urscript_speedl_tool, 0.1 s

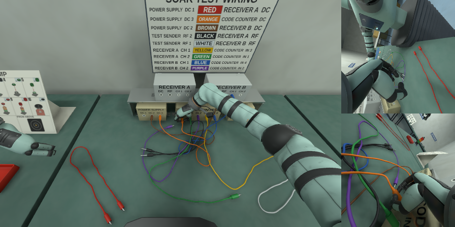R 57 518 425, -2 99 12, -99 0 -15, 2, tips 17 28 91, 15 47 92, 5 38 53. L -352 353 182, 12 94 32, -94 0 34, 8, tips 15 -25 90, 14 -55 92, 5 -36 62. Base. Head 0 39. Camera 553, 0 73 68, 100 0 0

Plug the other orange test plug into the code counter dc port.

speedl(in_tool([-0.024, -0.005, 0.007, 0.02, -0.16, 0.00]), a=5) # right
rq_move(255) # right
set_thumb([0.000, 0.000, 0.000]) # right
set_index([0.000, 0.000, 0.000]) # right
set_middle([0.000, 0.000, 0.000]) # right
speedl(in_tool([0.000, 0.000, 0.000, 0.00, 0.00, 0.00]), a=5) # left
rq_move(228) # left
set_thumb([0.000, 0.000, 0.000]) # left
set_index([0.000, 0.000, 0.000]) # left
set_middle([0.000, 0.000, 0.000]) # left
set_base([0.000, 0.000, 0.00])
set_head([0.00, 0.00])
